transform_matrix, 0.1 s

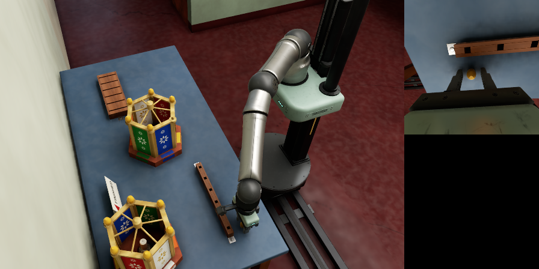R 508 529 15, 0 0 -100, 0 -100 0, 42. Camera 852 1023 1202, -23 -60 -76, -93 36 0
matrix: 1.000 -0.002 -0.001 0.508 -0.002 -1.000 0.001 0.529 -0.001 -0.001 -1.000 0.015; gripper: 0.042

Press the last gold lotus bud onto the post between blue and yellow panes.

matrix: 1.000 -0.002 0.000 0.507 -0.002 -1.000 0.002 0.529 0.000 -0.002 -1.000 0.015
